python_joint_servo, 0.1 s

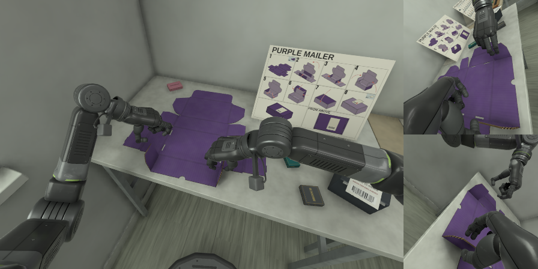R joints 70 42 -77 120 64 -58 -1, 406 -39 64, 15 -3 -99, 25 97 1, 26, tips 15 26 125, 23 67 126, 7 68 125, -10 41 66, -21 39 60. L joints 39 25 -10 102 66 -100 -36, 481 180 98, 3 -7 -100, -38 92 -7, 30, tips 16 -15 107, 16 -78 107, 6 -44 74, -10 -40 66, -21 -39 59. Torso joints 257. Base. Head 3 44. Camera 110 4 544, 67 4 -75, 5 -100 0
right.servo_j([1.226, 0.726, -1.349, 2.093, 1.124, -1.010, -0.018])
right.gripper.move(0.026)
right.move_thumb(0.015, 0.026, 0.125)
right.move_index(0.023, 0.067, 0.126)
right.move_middle(0.007, 0.068, 0.125)
right.move_ring(-0.010, 0.041, 0.066)
right.move_little(-0.021, 0.039, 0.060)
left.servo_j([0.680, 0.438, -0.166, 1.787, 1.145, -1.739, -0.621])
left.gripper.move(0.030)
left.move_thumb(0.016, -0.015, 0.107)
left.move_index(0.016, -0.078, 0.107)
left.move_middle(0.006, -0.044, 0.074)
left.move_ring(-0.010, -0.040, 0.066)
left.move_little(-0.021, -0.039, 0.059)
torso.move(0.257)
base.move(0.000, 0.000, 0.000)
head.move(0.052, 0.768)

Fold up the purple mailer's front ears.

right.servo_j([1.181, 0.724, -1.368, 2.073, 1.077, -0.974, -0.029])
right.move_ring(-0.011, 0.040, 0.066)
right.move_little(-0.021, 0.039, 0.059)
left.move_thumb(0.016, -0.016, 0.107)
left.move_index(0.016, -0.077, 0.107)
left.move_little(-0.020, -0.039, 0.059)
